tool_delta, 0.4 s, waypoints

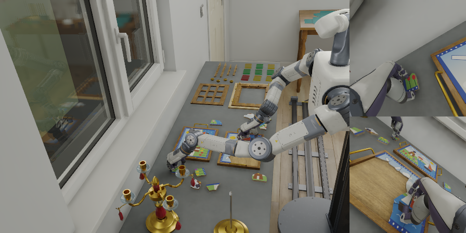R 287 1114 1462, -2 99 -15, -99 0 13, 21, tips 16 22 107, 17 71 108, 6 45 63, -10 43 56, -22 41 51. L -98 1110 1285, 0 100 0, 100 0 -8, 24, tips 15 -20 125, 15 -74 125, 6 -43 65, -10 -41 58, -22 -41 53. Base. Camera 1126, -5 53 85, 100 9 0

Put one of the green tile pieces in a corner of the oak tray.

R500500500500500500497t500501500i500499500m500500500r500500500l500500500 L500500496500500500485t501488498i501512498m500499498r499499498l500500499 B500500500
